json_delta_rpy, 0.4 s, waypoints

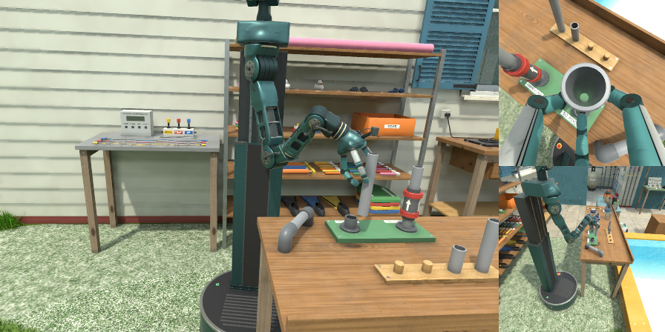R 390 357 206, 39 41 -83, 34 -90 -28, 40, tips 0 -19 153, 25 15 153, -32 18 152. Base. Camera 1332 65 502, -96 -7 -28, -9 100 4

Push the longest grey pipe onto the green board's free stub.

{"arm": {"position": {"x": -15.3, "y": -10.9, "z": -1.5}, "rotation": {"roll": 0.5, "pitch": 0.5, "yaw": 0.0}, "grip": 0.17, "thumb": {"thumb_x": 0.0, "thumb_y": 10.4, "thumb_z": -4.5}, "index": {"index_x": -15.8, "index_y": -8.9, "index_z": -6.8}, "middle": {"middle_x": 0.2, "middle_y": 0.2, "middle_z": 0.0}}}
